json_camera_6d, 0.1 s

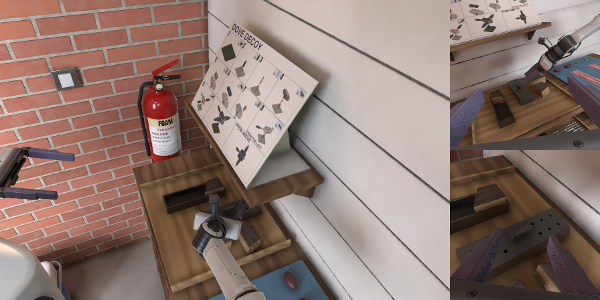R 9 201 1015, 20 -6 98, 96 18 -19, 70. L -444 68 846, 98 11 15, 4 67 -74, 128. Camera 901, 2 -76 -64
{"right": {"position": [0.009, 0.201, 1.015], "rotation": [0.166, -0.981, -0.096, 0.965, 0.182, -0.189], "gripper": 0.070}, "left": {"position": [-0.444, 0.068, 0.846], "rotation": [0.187, -0.730, -0.658, 0.038, 0.674, -0.737], "gripper": 0.128}}

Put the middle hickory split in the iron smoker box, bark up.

{"right": {"position": [0.023, 0.213, 1.003], "rotation": [0.076, -0.992, -0.097, 0.994, 0.083, -0.070], "gripper": 0.070}, "left": {"position": [-0.444, 0.068, 0.847], "rotation": [0.187, -0.730, -0.658, 0.039, 0.675, -0.737], "gripper": 0.128}}
